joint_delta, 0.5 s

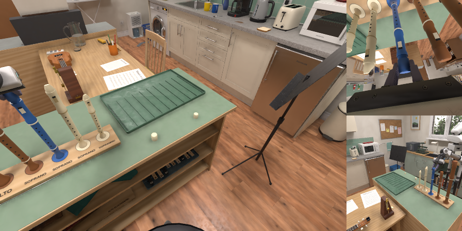R joints -103 91 65 99 -71 -78 -33, 637 504 347, 55 43 -72, -62 79 0, 28. Torso joints 669. Base. Camera 252 4 645, 72 3 -69, 5 -100 0

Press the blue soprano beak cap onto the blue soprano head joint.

R503488516499508506500472
